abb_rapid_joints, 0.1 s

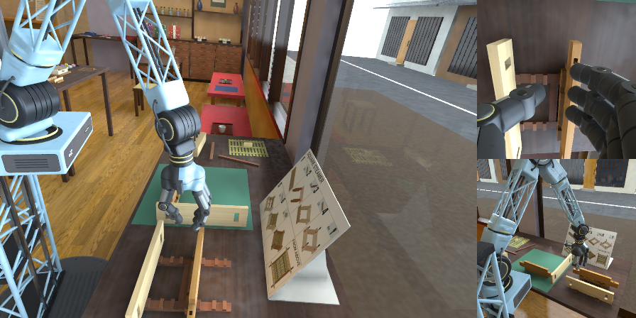R joints 25 28 -10 125 16 24 -37, 520 -286 145, 8 -1 -100, 98 -19 9, 27, tips 0 -26 176, 30 24 178, 0 24 178, -30 24 178. Torso joints 544. Camera 479 -937 663, 23 86 -45, 97 -21 9
MoveAbsJ [24.8,27.6,-9.6,125.0,16.0,24.2,-36.6], vmax, fine, tool0;
g_MoveTo 27.1;
Set_thumb [0.0,-26.2,175.8];
Set_index [30.3,24.2,178.2];
Set_middle [0.0,24.2,178.3];
Set_ring [-30.3,23.6,178.2];
Set_torso [544.4];

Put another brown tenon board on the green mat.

MoveAbsJ [29.3,29.9,-9.2,120.3,15.6,26.7,-40.0], vmax, fine, tool0;
g_MoveTo 27.7;
Set_thumb [0.0,-25.7,175.9];
Set_index [30.3,24.3,178.4];
Set_middle [0.0,24.5,178.6];
Set_ring [-30.3,23.8,178.1];
